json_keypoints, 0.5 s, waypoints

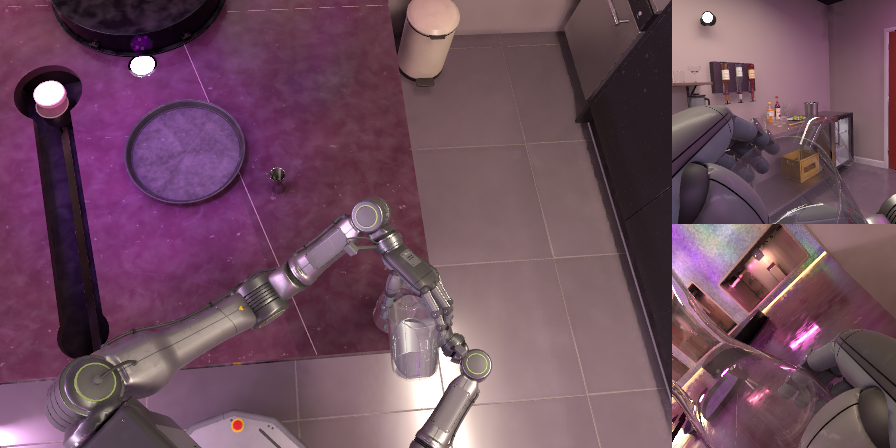R 668 -29 96, -49 85 -18, 87 50 0, 87, tips 19 3 148, 25 107 149, 5 108 149, -15 110 145, -33 110 129. L 612 -91 300, -52 -52 -68, -21 85 -49, 114, tips 17 13 147, 25 -132 144, 3 -123 149, -15 -119 145, -33 -116 126. Camera 271 -93 1479, 32 21 -92, 64 -76 5
{"right": {"points": [727.5, -130.8, 117.4, 622.0, -55.4, 96.2, 714.9, -1.7, 96.6], "thumb": [18.6, 2.6, 148.0], "index": [25.1, 107.0, 149.2], "middle": [4.9, 108.4, 149.5], "ring": [-14.9, 109.8, 144.9], "little": [-32.6, 109.7, 128.6]}, "left": {"points": [674.3, -28.1, 381.0, 598.0, -33.7, 266.8, 625.8, -147.3, 332.6], "thumb": [16.9, 12.5, 146.8], "index": [24.8, -131.8, 144.1], "middle": [3.5, -122.5, 149.4], "ring": [-14.8, -118.9, 144.9], "little": [-32.8, -116.4, 125.8]}}

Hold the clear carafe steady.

{"right": {"points": [727.2, -130.3, 117.0, 627.9, -51.1, 96.3, 708.1, -4.8, 96.3], "thumb": [16.5, 19.2, 148.1], "index": [25.0, 101.5, 149.2], "middle": [4.9, 107.6, 149.5], "ring": [-14.8, 107.5, 144.5], "little": [-33.0, 109.2, 128.5]}, "left": {"points": [687.4, -19.4, 378.0, 603.3, -36.8, 272.9, 634.7, -139.0, 341.2], "thumb": [18.5, -23.1, 151.5], "index": [21.6, -111.0, 150.1], "middle": [6.5, -105.7, 149.4], "ring": [-14.7, -118.7, 144.9], "little": [-33.1, -118.2, 125.4]}}
